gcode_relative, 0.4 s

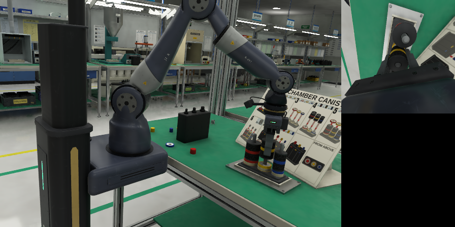R 371 -338 97, 0 1 -100, 87 50 0, 41. Base. Camera -428 -757 413, 64 73 -25, 76 -64 7

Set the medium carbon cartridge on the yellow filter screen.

G91 G1 X0.3 Y0.0 Z-20.6 A0.0 B0.0 C0.0 S32.6
